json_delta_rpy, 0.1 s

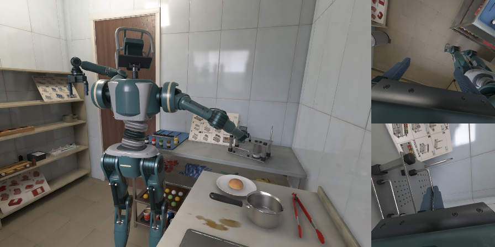R 321 -684 176, 96 -20 -18, 16 -10 98, 4. L 154 472 425, 0 0 -100, 0 -100 0, 110. Base. Camera -1005 -458 519, 97 14 -22, 15 -99 3

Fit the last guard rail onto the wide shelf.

{"right": {"position": {"x": -0.5, "y": 0.0, "z": -1.7}, "grip": 0.00}}
